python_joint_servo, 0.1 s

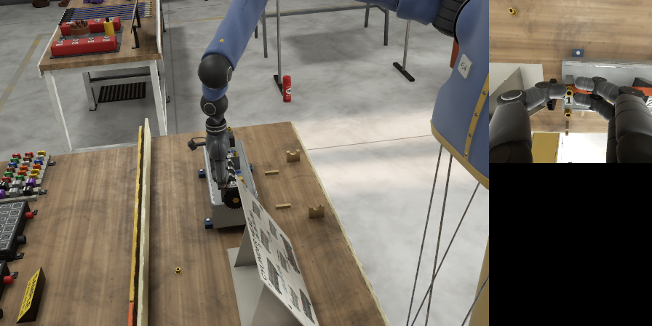R joints 107 38 -129 103 -60 6 -114, 760 -271 177, 0 -1 -100, -5 -100 1, 11, tips 0 -18 159, 15 16 160, -15 17 161. Torso joints 852. Base. Camera 873 1090 1081, -12 -84 -52, -98 17 -5
arm.servo_j([1.868, 0.655, -2.257, 1.799, -1.042, 0.108, -1.997])
arm.gripper.move(0.011)
arm.move_thumb(0.000, -0.018, 0.159)
arm.move_index(0.015, 0.016, 0.160)
arm.move_middle(-0.015, 0.017, 0.161)
torso.move(0.852)
base.move(0.000, 0.000, 0.000)

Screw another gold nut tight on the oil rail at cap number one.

arm.servo_j([1.899, 0.633, -2.306, 1.808, -0.996, 0.124, -2.412])
arm.gripper.move(0.012)
arm.move_thumb(0.000, -0.017, 0.159)
torso.move(0.850)
